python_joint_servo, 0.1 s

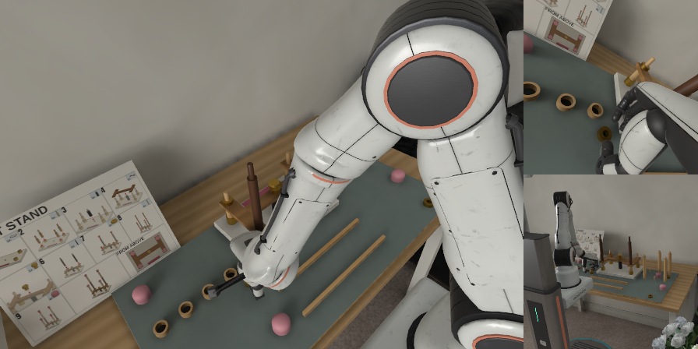R joints -27 20 140 -114 33 140, 500 126 35, 3 -1 -100, 94 -35 3, 25, tips 23 34 155, 24 99 156, 9 62 105, -14 57 94, -31 56 85. Torso joints 496. Base. Camera 84 351 781, 62 -45 -65, -65 -76 -9
arm.servo_j([-0.476, 0.354, 2.438, -1.995, 0.583, 2.439])
arm.gripper.move(0.025)
arm.move_thumb(0.023, 0.034, 0.155)
arm.move_index(0.024, 0.099, 0.156)
arm.move_middle(0.009, 0.062, 0.105)
arm.move_ring(-0.014, 0.057, 0.094)
arm.move_little(-0.031, 0.056, 0.085)
torso.move(0.496)
base.move(0.000, 0.000, 0.000)

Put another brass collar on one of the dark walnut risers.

arm.servo_j([-0.477, 0.396, 2.429, -2.053, 0.595, 2.500])
arm.move_index(0.023, 0.100, 0.156)
arm.move_little(-0.030, 0.056, 0.085)
